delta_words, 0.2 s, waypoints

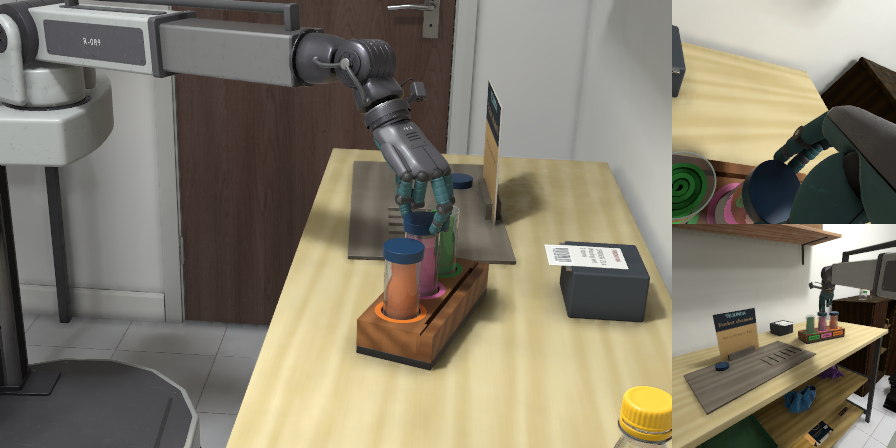R 133 507 1281, 4 100 2, 60 -1 -80, 53, tips 15 10 123, 24 79 123, 6 79 123, -8 28 65, -16 31 57. Base. Camera 668, 1 38 93, 100 -2 0

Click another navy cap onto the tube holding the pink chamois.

R left 14 up 11 away 21 tipaway 1 tipright 1 open 10t500498500i500508500m500508499r499502507l499501510 B500500500
